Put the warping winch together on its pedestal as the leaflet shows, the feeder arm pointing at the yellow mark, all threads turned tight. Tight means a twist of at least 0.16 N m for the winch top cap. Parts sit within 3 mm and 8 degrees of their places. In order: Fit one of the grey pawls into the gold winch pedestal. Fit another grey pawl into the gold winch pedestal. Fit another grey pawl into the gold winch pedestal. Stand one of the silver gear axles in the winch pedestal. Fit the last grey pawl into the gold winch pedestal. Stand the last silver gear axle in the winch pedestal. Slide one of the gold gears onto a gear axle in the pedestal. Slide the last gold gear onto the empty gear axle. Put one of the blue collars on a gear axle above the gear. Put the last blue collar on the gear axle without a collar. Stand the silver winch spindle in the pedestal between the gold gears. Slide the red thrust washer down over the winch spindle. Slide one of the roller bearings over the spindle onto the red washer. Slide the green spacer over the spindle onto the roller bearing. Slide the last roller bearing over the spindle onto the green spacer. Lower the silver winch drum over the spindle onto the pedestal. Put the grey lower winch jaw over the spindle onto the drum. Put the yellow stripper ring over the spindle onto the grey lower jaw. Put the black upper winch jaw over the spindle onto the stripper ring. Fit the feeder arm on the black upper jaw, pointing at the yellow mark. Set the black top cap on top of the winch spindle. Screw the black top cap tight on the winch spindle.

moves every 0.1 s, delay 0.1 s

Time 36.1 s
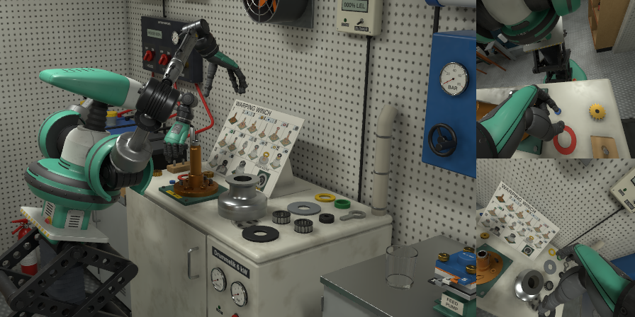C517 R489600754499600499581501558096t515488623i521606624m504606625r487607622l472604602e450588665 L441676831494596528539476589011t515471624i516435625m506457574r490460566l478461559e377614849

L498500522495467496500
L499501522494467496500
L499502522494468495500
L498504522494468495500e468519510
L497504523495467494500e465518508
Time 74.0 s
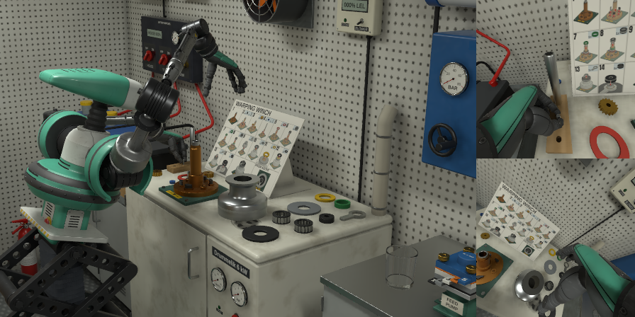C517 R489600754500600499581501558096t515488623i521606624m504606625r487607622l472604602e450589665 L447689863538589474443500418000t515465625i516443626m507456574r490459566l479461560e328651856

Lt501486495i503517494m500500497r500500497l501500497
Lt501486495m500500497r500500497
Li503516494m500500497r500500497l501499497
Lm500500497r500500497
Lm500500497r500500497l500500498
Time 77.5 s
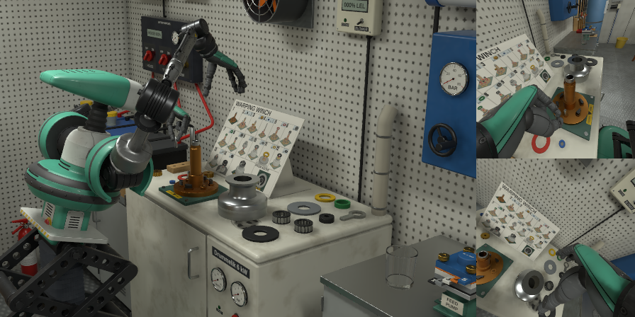C517 R489600754500600499581501558096t515488623i521606624m504606625r487607622l472604602e450589666 L446655817486587453404500528000t515464624i517445626m507455563r490457556l478459551e355647861

L514490451499535500500m500500502r500501501l501500501
L516493450499534500500e566494480
L520497449500534500500e568492472
L523501448500534500500t501493498i501508497e568492463
L526510453500533500500t501491497i501509496e565497457
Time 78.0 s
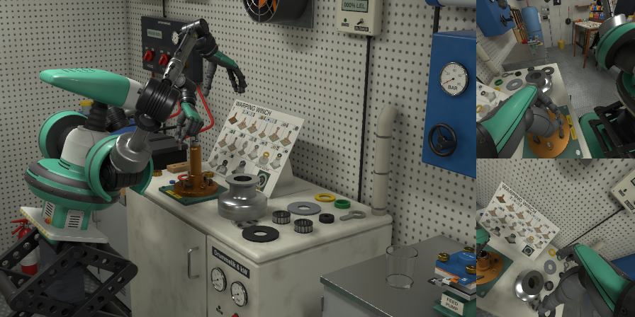C517 R489600754500600499581501558096t515488623i521606624m504606625r487607622l472604602e449588665 L453650794462587469437500578000t515465624i516445626m507455565r490458557l479459552e387645853

L528516460500531499500t502489497i502510496m500500499r500499499l500500499
L527525473501529498500t502488496i502512496
L525530486501526497500t502487496i502513495m500500498
L522538502500523498500t502486495i502515494e527499465
L520543513500521499500r500500499e520499469
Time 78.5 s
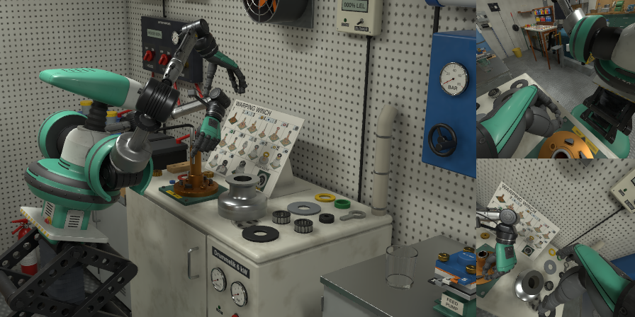C517 R489600754500600499581501558096t515488623i521606624m504606625r487607622l472604602e450589665 L466659778452588493486500599000t515464624i516445626m507455564r490457556l478459551e414645831

L515538519500515499500e513500479
L509529518500509499500e507500488
L504515512e502498497
L501505505t501491497i502510496
L500500500500500499500t501494498i501506498
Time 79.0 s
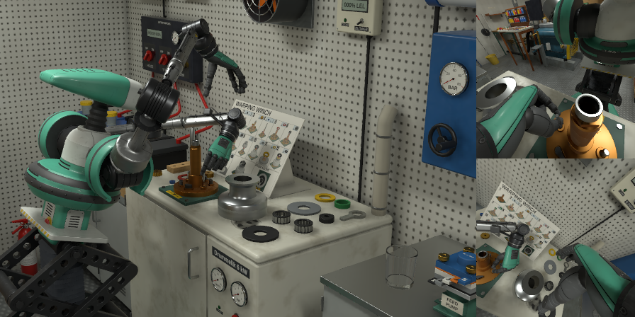C517 R489600754500600499581501558096t515488623i521606624m504606625r487607622l472604602e450589665 L472676785452588504508500600000t515464624i516446626m507455563r490457556l478459551e420645821

Lm500500501r500500501
Lm500500502l500500501
L499501500500500498500i501507498r500500501
L499502501500500494500
L498504501500500491500
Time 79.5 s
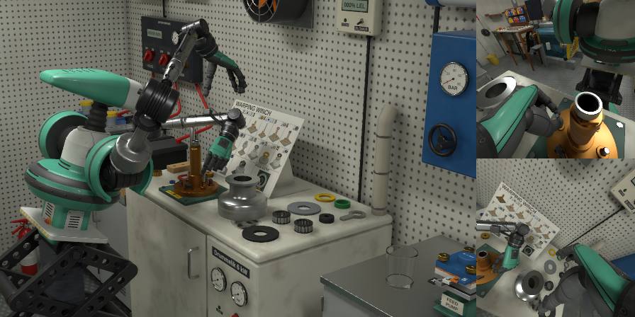C517 R489600754500600499581501558096t515488623i521606624m504606625r487607622l472604602e450589665 L472676785454589504509500600000t515464624i516445626m507455564r490457557l478459552e420645822

L498504501499499489500
L497505501499499489500
L497504501499499489500
L498505501499500492500
L499504500
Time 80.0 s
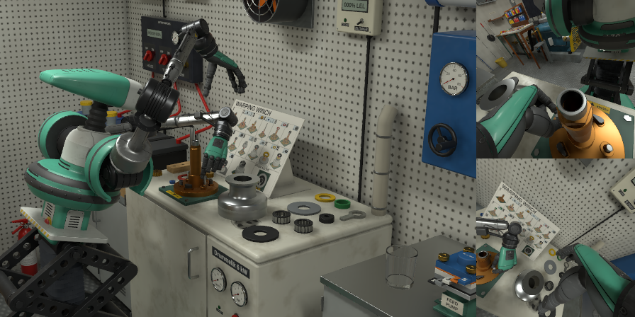C517 R489600754499600499581501558096t515488623i521606624m504606625r487607622l472604602e450589665 L472679785470595503508500600000t515464624i516445626m507455565r490457557l478459552e414646831

L500505500
L500504500
L500505500
L500499500t500493498i501509497r500500501
Lr499500500l501500500
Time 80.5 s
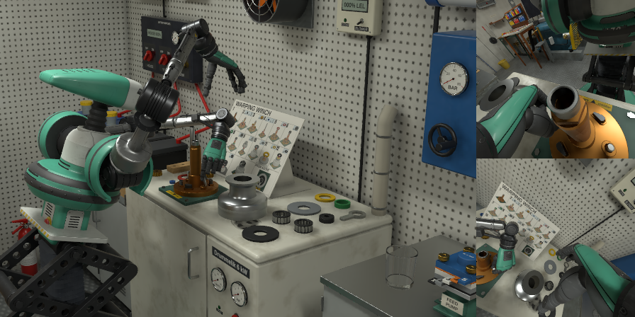C517 R489600754500600499581501558096t515488623i521606624m504606625r487607622l472604602e450589665 L472681785473596502508500600000t516464624i516445626m507455565r490457557l478459552e413648833

Li501505498m500500499
Li501505498r500500499
hold
hold
Lt500495499i501506498l500500499
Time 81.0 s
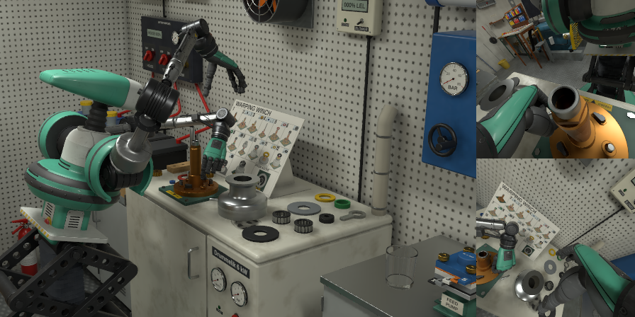C517 R489600754500600499581501558096t515488623i521606624m504606625r487607622l472604602e450589666 L472680786473596502508500600000t516461623i517450624m507455564r490457557l478459552e413647833

Lt500499500i500502499m500500499r500499499
Lt499500501i499499501m499501510r500502509l501502508
Lt499498501i500500501
hold
Lt500496500m500500503l500500502
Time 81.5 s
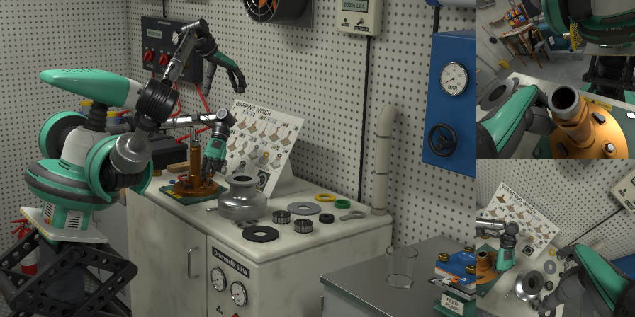C517 R489600754500600499581501558096t515488623i521606624m504606625r487607622l472604602e450589666 L472680786473596502508500600000t515462624i517448626m506457572r490459564l479461558e413647833

Lt501496499i501505499m500500501
Lt501492497i502509497m500500498r500500498l500500498
Lt501495498i501506498m500500497r500500497
Lt500496499i500502499m500500497r500500497l500500497
Lr500500499l500500499
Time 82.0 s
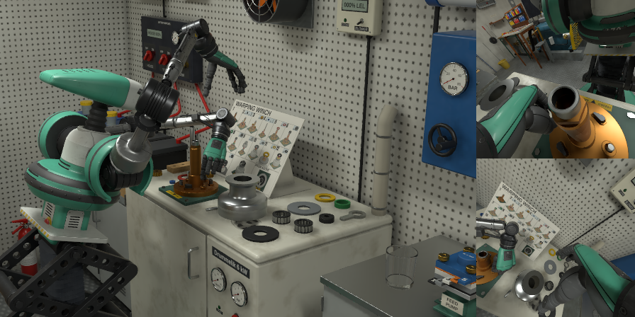C517 R489600754500600499581501558096t515488623i521606624m504606625r487607622l472604602e450589666 L472680786473596502508500600000t515461625i518451625m506456572r490459564l479461558e413647833

Li500501500m501500500
Lt500496499i500499500m500500501r500500501l500500501
Lm500500502r500500502
Lt500495499i500501500
Lt500497499i500499500l501500501
Lt500496499i500501500
Lt501494498i501505498m500500498r500500499l500500499
R499498500 L500498500m500500497r500500497l500500498
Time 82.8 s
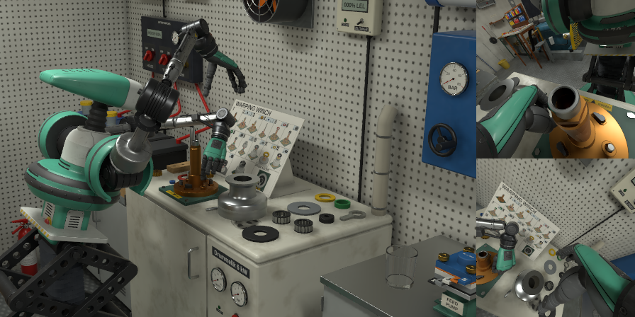C517 R489600754500600499581501558096t515488623i521606624m504606625r487607622l472604602e450589666 L472680786473596502508500600000t515460625i517448626m506456573r490460565l479461558e413647833

R498493499e498494499 L499493500500500499500m500500497e500504496
R497485498e496485497 L499485499m500500498r500499498l500499498e499504491
R497477498501500499500e493476496 L498478499501500499500r500499498e498497486
R497473498e493472498 L498473499t500496499i500504499m500500499e499489483
R498472498e493471500 L499471500e499485482
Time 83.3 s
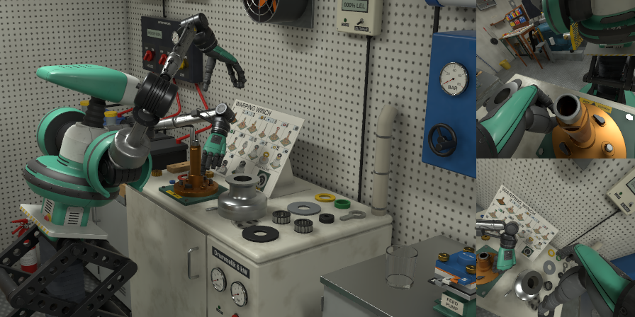C517 R488594754500600500581500558096t515488623i521606624m504606625r487607622l472604602e448584665 L472675785474597502508500600000t515459624i517448625m506456569r490459561l478460555e413648830

R500475500e494472500 L500475500e499482483
R501476500e495473500 L500477500t501496498e498480485
R501479500e496474499 L500479500e498479486
R500479500e496474499 L500479499e498478486
R500479500e496474499 L500479500e498478486
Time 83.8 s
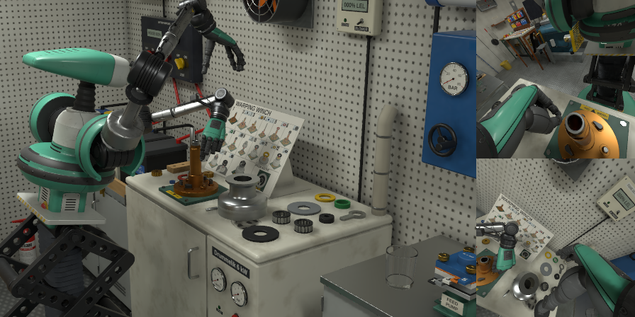C517 R487581753500600500581500558096t515488623i521606624m504606625r487607622l472604602e445570665 L472662785474597503508499600000t515459624i517448626m506456569r490459561l478460555e412638822

R500479500e496474500 L500478500e498477486
R500479501e496475500 L500480500e498477486
R501479501e497475500 L500479500t500496499e498476486
R501479501e497475500 L500480500e498476486
R501479500e497475500 L501479500e499475486
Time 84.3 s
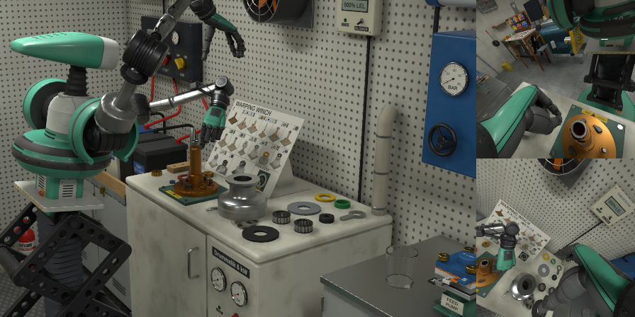C517 R488571754500600500581500558096t515488623i521606624m504606625r487607622l472604602e443557665 L472651785474596503508499600000t515460624i517448626m506456569r490459561l478460555e411627815

R501480500e498476501 L500480500i501503499e499475487
R502483501499500500500e499477500 L500483500500500500500e499474488
R502489502e500480499 L500488501e498476491
L501496501t501497499
hold
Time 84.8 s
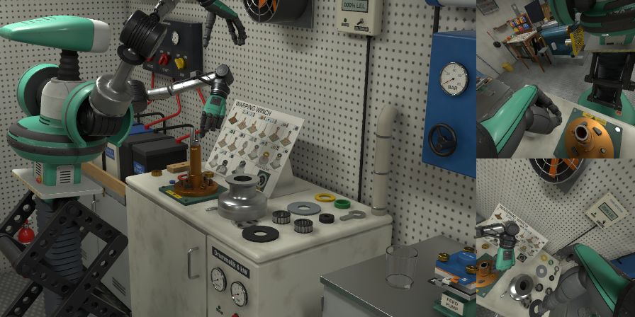C517 R488562754500600499581501558096t515488623i521606624m504606625r487607622l472604602e442545665 L472642786474596503508500600000t514460624i517448626m506456569r490459561l478460555e410614809

R501501500
L501498500499500500500
hold
L499498499500500500500
Rm500499500
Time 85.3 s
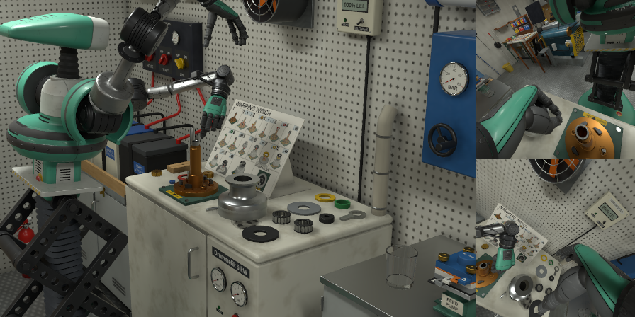C517 R489562754500600499581501558096t515488623i521606624m504606625r487607622l472604602e442545665 L472643786473596502508501600000t515460624i517448626m506456569r490459561l478460555e410613808

Ri498500500m500488501r500494501l500499500
Ri496500500m500457488r500467498l502482507
Ri495500500m501443464r502439474l505451500
Rm502459455r502447453l507439474
Ri498500500m502482467r504472453l505458452
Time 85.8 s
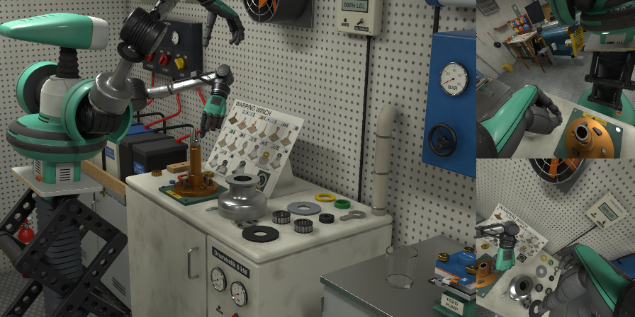C517 R489562754500600499581501558080t515488623i517606624m504561611r486567616l473580609e442545665 L472643786474596502508500600000t515460624i517448626m506456569r490459561l478460555e410613808

Rm501496487l503486463
Rm500498493r500499492l500500482
Rr500500498l500501496
R497505503500498500500t500505501i500495501m500500497r500501496l501501497e505503499 L495495502
R493517507498493499500t500510502i500490502e509507497 L484486504e488504522
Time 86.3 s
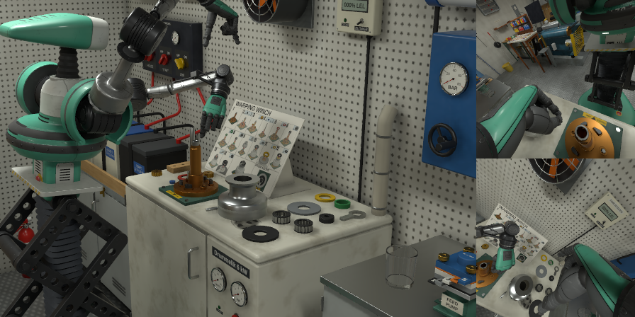C517 R489562754500600499581501558072t515488623i515606624m506543575r490539570l478538561e442545665 L472643785474596502508500600000t515460624i517448626m506456569r490459561l478460555e410613808

R490532510497487499500t500512501i500488501 L470478507e478505539
R489546510497483499500t500511499i500487494 L456474509e468502550
R490555506498480499500t500510494i500489491 L447474510e460496553
R492558502498479499500t500511488i501489484 L443476509e457489550
R494559499499480500500t501511484i501489488 L446479508e457484543
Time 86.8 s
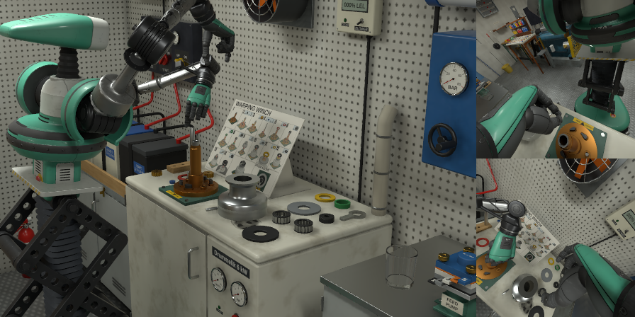C517 R485579758502600495566502575045t515505623i515585620m506544574r490540566l479539560e448551660 L457633789475597503508500600000t515460624i517448626m506456569r490459561l478460555e398614827

R495559498499481500500t501510488i501490493 L455482506e463482532
R496559498498482500500t501512493i501490498 L469486505e474487520
R496558498498482498500t500510498i500494500 L484492503
R496560498498483497500t501510499i501495499
R495559498498484495500t500499500
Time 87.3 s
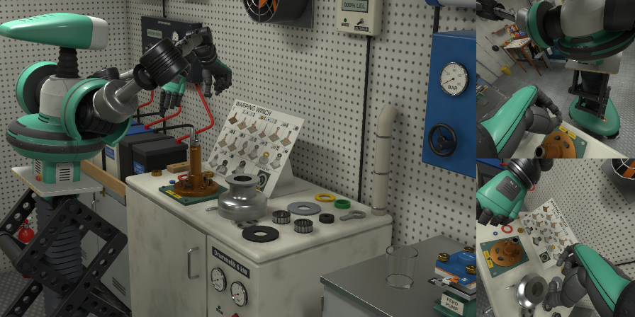C517 R482609757505600493538504592018t517523607i517569608m506544574r490540566l479539560e457564654 L437625792474597502508500600000t515460624i517448626m506456569r490459561l478460555e383608841

R495559498498484494500t500502498i501492496m500500498r500500498l500500498
R494559498499485492500t500499500i500498500m501500500r500500499l499500500
R494559498499485490500t501503500m500500501r500500501l500500501
R494559498500485488500t500503499i500498500m500500501r500500501l500500501
R494560499500485486500t501511496i502489496m500500497r500500498l501501498e512515506
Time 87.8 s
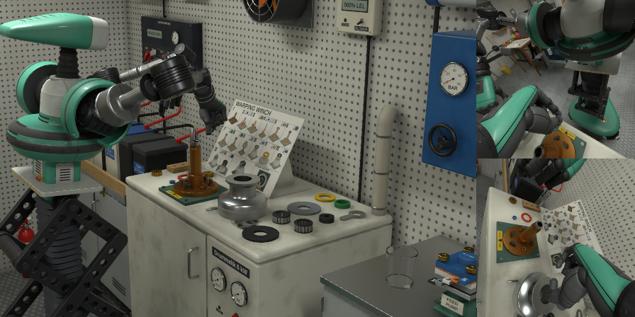C517 R480639756519598494512504599012t517527606i518565607m507543574r490540566l478539559e462572652 L437625792474596502508500600000t515460624i517448626m506456569r490459561l478460555e383608841

R494560498501484484500t500501500i500500501m499500500r500500499l501500500e514521506
R494560498502484482500t500498502i499505502m500500501r500500501e516531504
R494560498504483481500r500500501e516543500
R495558498505483481500
R497551497506484482500
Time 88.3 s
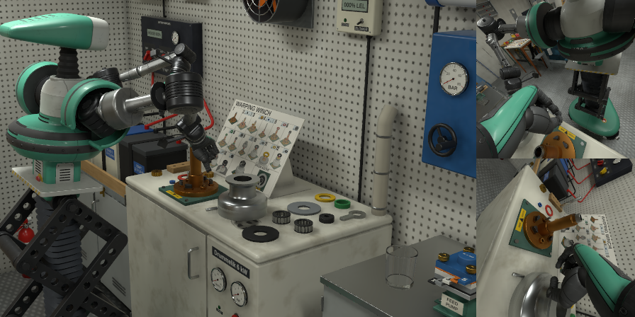C517 R478669756545589504485503599009t518530606i518565608m506543574r490540566l479539559e469585655 L437625792474596502508500600000t515460624i517448626m506456569r490459561l478460555e383608841

R499546497507485484500e504538497
R501540497506487485500e506522507
R501536498506488487500e511505520
R501522499504491491500e509498521
R500511499502495496500e505497511
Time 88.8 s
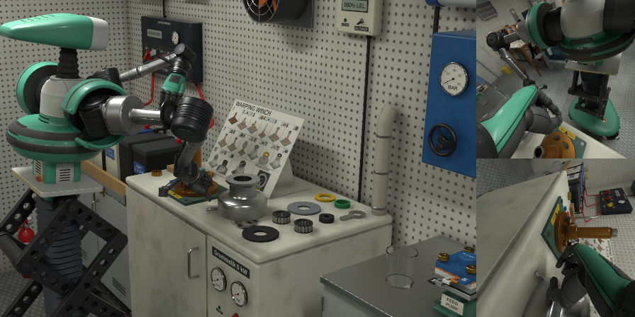C517 R477691755563573526462500592010t517529606i517565608m506543574r490540566l479539560e473599658 L437625792474596502508500600000t515460624i517448626m506456569r490459561l478460555e383608841

R501501500501498499500
hold
hold
R500500500
R501501499
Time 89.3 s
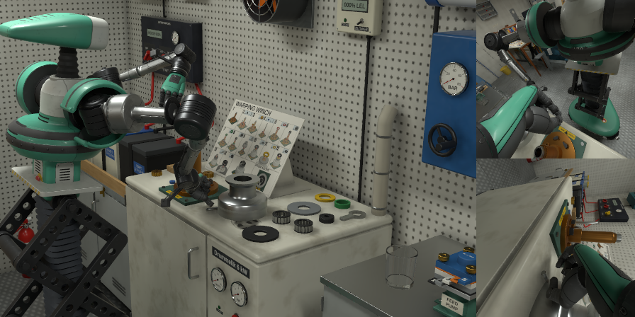C517 R477693755564571531457500590010t517529606i517565608m506543574r490540566l479539560e474599660 L437625792474596502508500600000t515460624i517448626m506456569r490459561l478460555e383608841

R501502497
R502503496e500499500
R502504496e501498502
R502504497e501499502
R501505497500499500500e501500504
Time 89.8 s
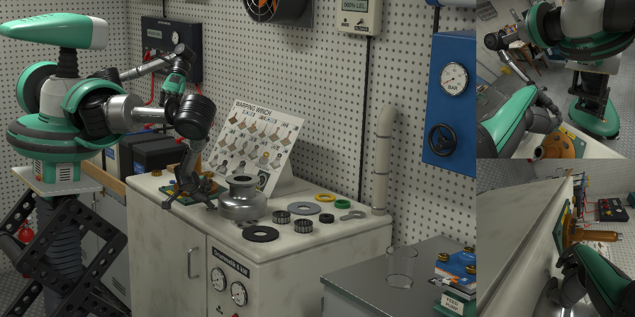C517 R478695754564571531457499590010t517529606i517565608m506543574r490540566l479539560e474599660 L437625792474596502508500600000t515460624i517448626m506456569r490459561l478460555e383608841

R501505498e502498505
R500505498e503497509
R500506499e504497510
R501505500e504496512
R500506500e504497511
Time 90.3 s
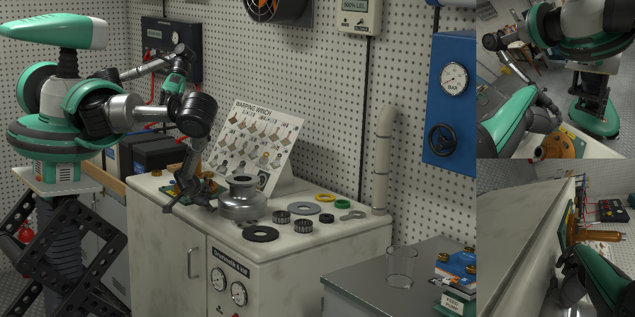C517 R478698753563571531456499590010t517529606i517565608m506543574r490540566l479539560e475598663 L437625792474596502508500600000t515460624i517448626m506456569r490459561l478460555e383608841

R500504500e503497512
R499506499e504497515
R500499500e500499500
Re498504492 Lt500497498
Ri500500501
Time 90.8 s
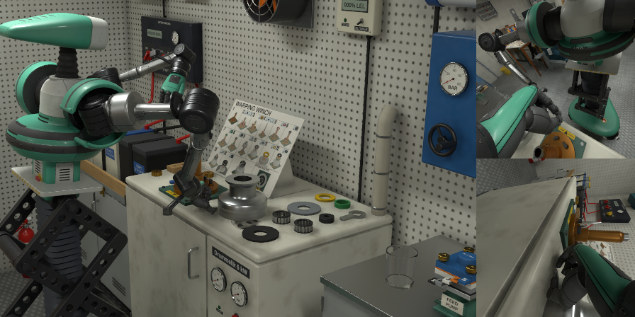C517 R478699753563571531456500590010t517529606i517565607m506543574r490540566l479539560e477596668 L437626792473596502508500600000t515460624i517448626m506456569r490459561l478460555e383608841

hold
R499500499
hold
Rt500503500i500497500
Rt500505500i500495500e501497503
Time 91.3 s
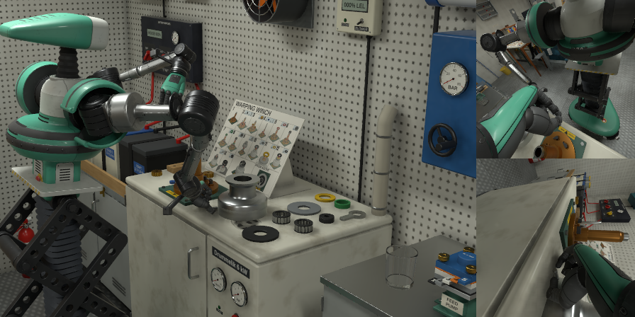C517 R478699753563571531456499590010t517529606i517565608m506543574r490540566l479539560e476597666 L437625792474596502508500600000t515460623i517449626m506456569r490459561l478460555e383608841

Ri501494500
Ri501494500
Ri501494500
Rt500501500i500495500
Rt500502500i500495500
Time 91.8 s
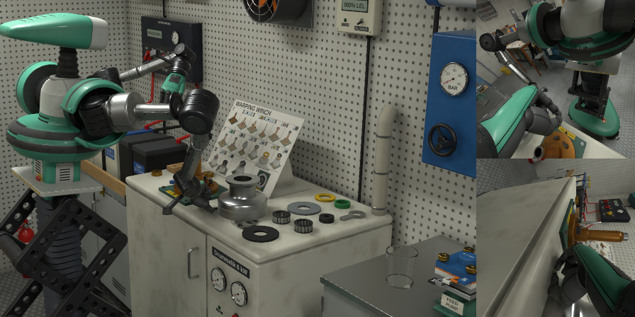C517 R478699753563571531456499590001t517534606i519557608m506543574r490540566l479539560e476597667 L437625792474596502508500600000t515460623i517449626m506456569r490459561l478460555e383608841

Rt500503500
Rt500500499i500498499
Rt501503498i501496497m500500498r500500498l500500498
Rt501506496i501493495m500500497r500500497
Rm500500497r500500497l501500497
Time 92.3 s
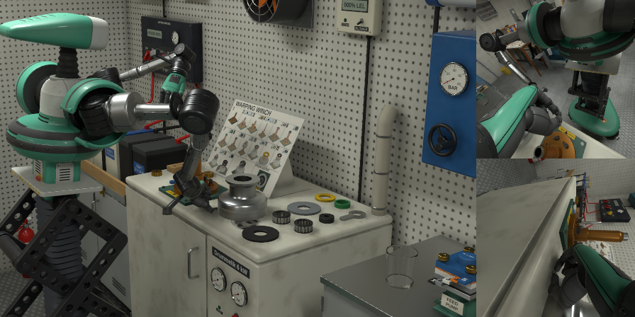C517 R478699753563571531456499590000t517535606i519555608m507543573r490540565l479539558e476597667 L437625792474596502508500600000t515460623i517449626m506456569r490459561l478460555e383608841

Rt501508496i502492496m500500497r500500497
Rm500500497r500500497l501500497
Rm500500497r500500497
Rm500500497r500500497l500500498
Ri500492496m500500497r500501497l500500498
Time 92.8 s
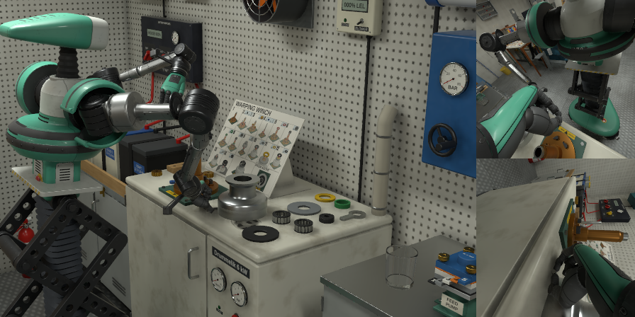C517 R478699753563571531457499590000t518535606i520555608m507544568r490540560l479539554e476596667 L437625792474596502508500600000t515460623i517449626m506456569r490459561l478460555e383608841

hold
R500500500m500500497r500501498l500501498
R500499500
R500497500
R500495501t501505498i501495497m500501499r499501499l500501499
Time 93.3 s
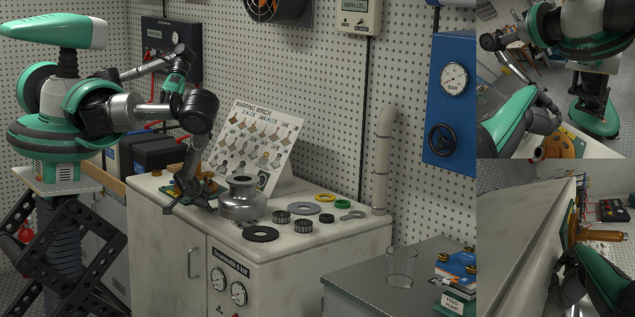C517 R478699753563571531456499590000t518535606i519555608m507544564r491541557l479540552e476596667 L437625792474596502508500600000t515460623i517449626m506456569r490459561l478460555e383608841

R500494501t501503499i501496498e500493502
R500494500t500503498m500501500r499502500l500501500
R500494500m500500501r500501501l500500501
hold
hold
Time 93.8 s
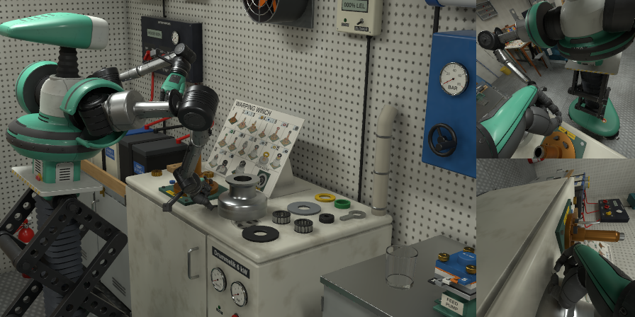C517 R478696753563571531456500590000t518535606i519555608m507545564r490542557l478541552e476594667 L437625792474596502508500600000t515460623i517449626m506456569r490459561l478460555e383608841

Lt500496500
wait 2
R500498500 Lt501496499
R500496500
R500491502499501502500
R499487505499503505500
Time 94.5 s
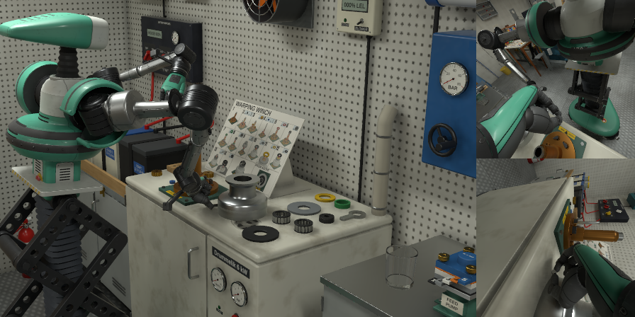C517 R478695753563571531456499590000t518535606i519555608m507544564r490542557l478541552e476593666 L437625792474596502508500600000t515460624i517448626m506456569r490459561l478460555e383608841

R500484511498506512500
R502485516498509519500
R503485521498512524500t500504498m500500501
R503487522499514527500
R502488523501516528500
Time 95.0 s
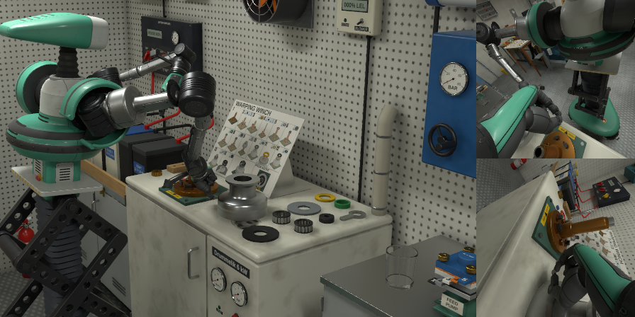C517 R478689760544587521471492595000t518535606i519555608m507544565r490542557l478541552e475586670 L437625792474596502508500600000t515460624i517448626m506456569r490459561l478460555e383608841

R502490522502517528500l501500501
R501491522503517527500
R501492521504517526500
R500493521504518526500
R499493521503518527500
